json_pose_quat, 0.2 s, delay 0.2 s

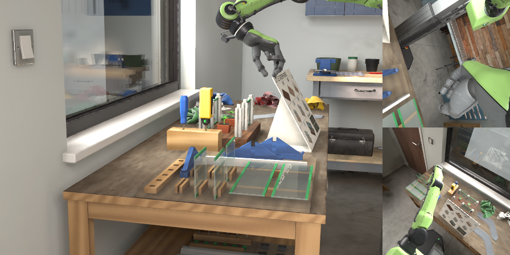R 354 -577 306, 43 24 -87, -39 92 6, 16, tips 15 32 124, 23 62 125, 7 62 125, -10 40 66. Base. Camera 1992 -491 451, -96 -20 -19, -20 98 0
{"arm": {"position": [0.354, -0.577, 0.306], "rotation": [0.244, -0.187, 0.948, 0.080], "gripper": 0.016, "thumb": [0.015, 0.032, 0.124], "index": [0.023, 0.062, 0.125], "middle": [0.007, 0.062, 0.125], "ring": [-0.010, 0.040, 0.066]}, "base": [0.000, 0.000, 0.000]}

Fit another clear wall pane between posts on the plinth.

{"arm": {"position": [0.353, -0.577, 0.306], "rotation": [0.244, -0.187, 0.948, 0.079], "gripper": 0.015}, "base": [0.127, -0.004, -0.068]}
